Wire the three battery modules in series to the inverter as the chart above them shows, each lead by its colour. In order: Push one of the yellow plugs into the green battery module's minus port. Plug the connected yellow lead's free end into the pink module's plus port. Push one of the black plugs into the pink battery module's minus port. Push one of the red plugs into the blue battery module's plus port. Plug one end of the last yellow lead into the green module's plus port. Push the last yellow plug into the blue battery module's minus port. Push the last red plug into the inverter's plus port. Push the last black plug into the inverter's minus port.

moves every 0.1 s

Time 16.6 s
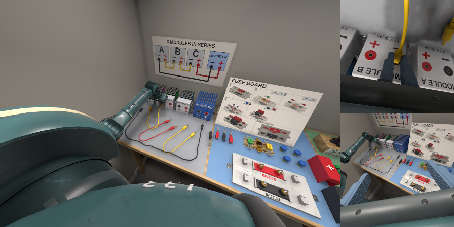C543 R598520237474539588596501528110e603565155 L486625414520586547408500540014e439589324 E534543

L500500499501500500500
L500500498
hold
hold
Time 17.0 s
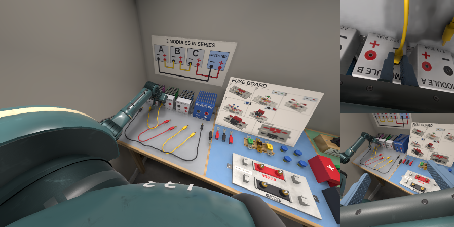C543 R598520237474540588596501528110e603564154 L485625413520586548408499540014e437590322 E534543

hold
L501500499500500500516
hold
hold
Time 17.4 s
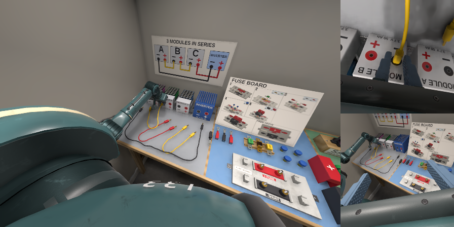C543 R598520237474540588596501528110e603564154 L485625413520586548408499540028e438590323 E534543

hold
L498498499
L495490494500499500500
L490482490500497500500
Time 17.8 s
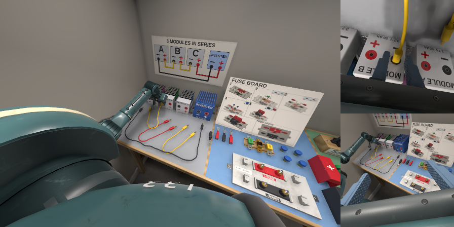C543 R598520237474540588596501528110e602564154 L484624412520586548408499539030e436590322 E534543

L479485490500491499500
L469494492499486499500
L464500493499483500500
L464501494499482500500
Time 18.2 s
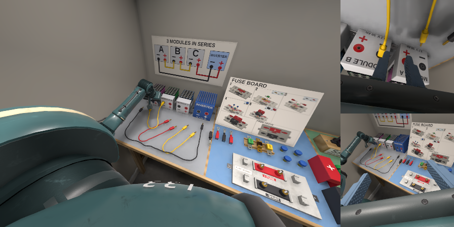C543 R598520237474540588596501528110e603565154 L475620408514586550403500526030e429591318 E534543

L467506496500483500500
L471513498500486500500
L482517502500492500500
L493518504
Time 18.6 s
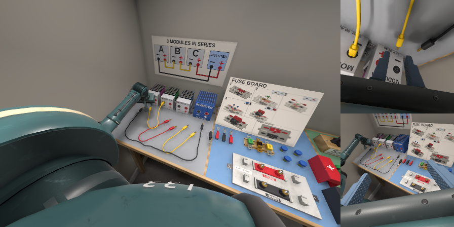C543 R598520237474540588596501528110e603565154 L462624407502586551400500503030e426592315 E534543

L499512503
hold
hold
L501509505
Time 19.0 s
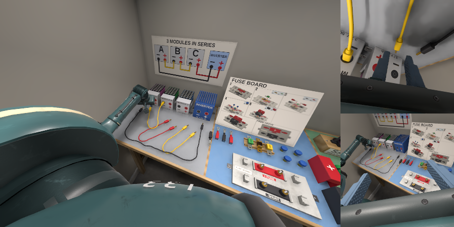C543 R598520237474540588596501528110e603565154 L461627408502586551400500503030e426593314 E534543

L501518511
L500520511
L500516508
L500515504
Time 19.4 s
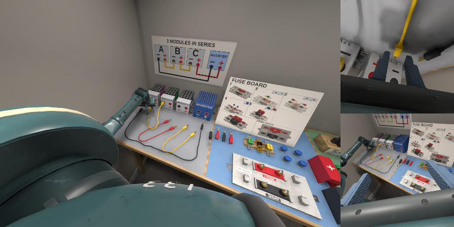C543 R598520237474540588596501528110e602564154 L461634412502586551400500503030e430593316 E534543

L500513503
L500508502
hold
hold
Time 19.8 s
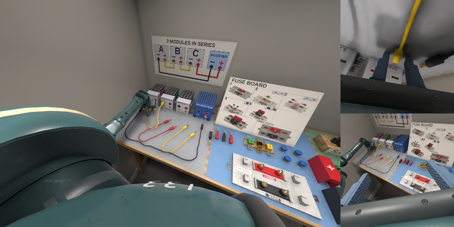C543 R598520237474540588596501528110e603564154 L461638413502586551400500503030e431594316 E534543

hold
L500500500500500500470
hold
hold
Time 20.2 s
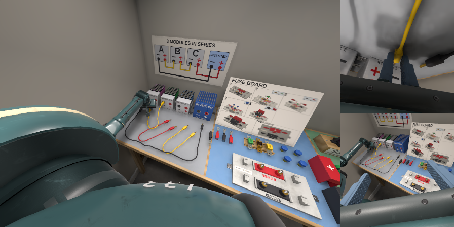C543 R598520237474540588596501528110e603564154 L461638413502586551400500503015e431594316 E534543

hold
hold
hold
L500493499500501500500
L500482499500502500500
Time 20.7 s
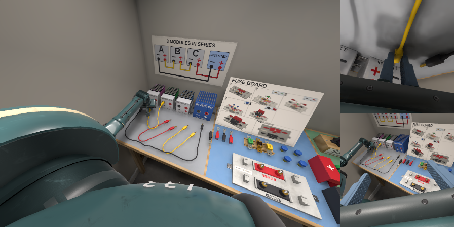C543 R598520237474540588596501528110e603565154 L461638413502586551400500503014e431594316 E534543

L501476498500505500500
L504478497500511500500
L506484496500516500500
L506489496500517500500
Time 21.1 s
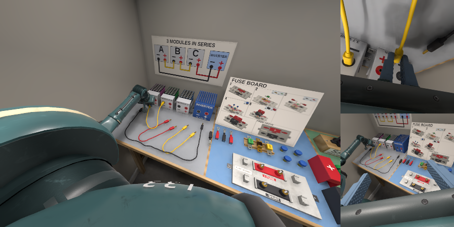C543 R598520237474540588596501528110e603564154 L463628411509586551402500518014e426591316 E534543

L506491496500516500500
L505492496500515500500
L505494500500512500500
L506497507500507500500
